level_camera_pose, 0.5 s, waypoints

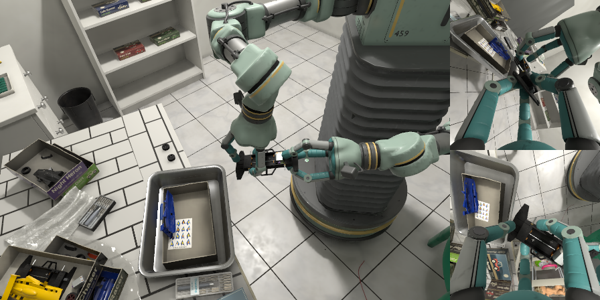R 11 518 432, -12 99 6, 98 13 -18, 43, tips 0 -27 146, 27 15 146, -26 15 146. L 103 515 420, -98 15 12, -15 -99 4, 6, tips 0 18 146, 4 -5 142, -6 -5 141. Camera 1468, -6 74 67, 100 8 0
R503629358488599506598513482043t500500500i500500500m500500500 L526629355402515512485401504006t500500500i500500500m500500500

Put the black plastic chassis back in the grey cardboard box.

R503629358488599506597513482018t500510496i483491494m517491493 L526629355402515512485401504000t500482491i490513490m510511492
